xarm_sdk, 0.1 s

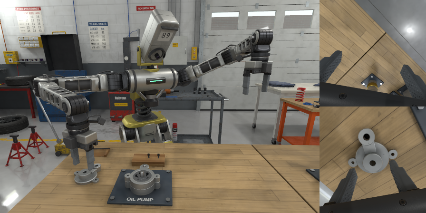R 385 -415 61, 0 0 -100, 80 60 0, 61. L 511 274 275, 0 0 -100, 0 100 0, 110. Base. Camera 986 -417 404, -86 43 -26, 45 89 -1
right.set_servo_cartesian([385.5, -415.0, 60.7, -179.9, 0.0, 127.1])
right.set_gripper_position(471)
left.set_servo_cartesian([510.8, 274.1, 275.2, -180.0, 0.0, -179.9])
left.set_gripper_position(850)
base.move(0.0, 0.0, 0.0)

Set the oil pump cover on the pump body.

right.set_servo_cartesian([385.5, -415.0, 44.7, -179.9, 0.0, 127.2])
left.set_servo_cartesian([510.9, 273.8, 275.2, -180.0, 0.0, -179.9])
